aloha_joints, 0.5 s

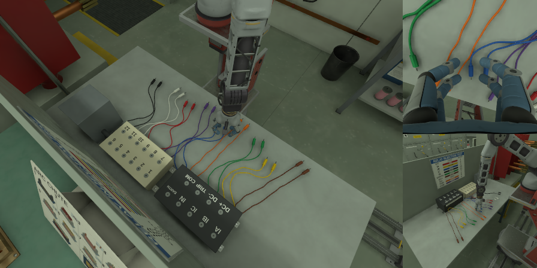R joints -45 57 118 0 5 108, 468 319 51, 0 0 -100, 46 -89 0, 35, tips 18 -25 147, 18 26 146, -18 26 146, -18 -26 146. Torso joints 591. Base. Camera 862 500 830, -36 -28 -89, -64 77 1
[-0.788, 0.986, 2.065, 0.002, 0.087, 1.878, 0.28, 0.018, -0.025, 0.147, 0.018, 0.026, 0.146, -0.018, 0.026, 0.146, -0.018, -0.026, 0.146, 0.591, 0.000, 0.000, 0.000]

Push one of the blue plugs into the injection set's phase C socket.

[-0.784, 1.051, 2.033, 0.007, 0.053, 1.869, 0.06, 0.018, -0.010, 0.143, 0.018, 0.007, 0.142, -0.018, 0.007, 0.142, -0.018, -0.007, 0.142, 0.591, 0.000, 0.000, 0.000]
